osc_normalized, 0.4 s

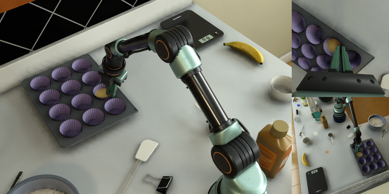R 555 -4 46, 26 0 -97, -89 -39 -24, 5. Camera -212 401 948, 55 -39 -73, -60 -80 -2

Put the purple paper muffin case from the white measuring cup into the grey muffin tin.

[-0.001, 0.000, -0.012, 0.004, 0.000, 0.001, 0.61]
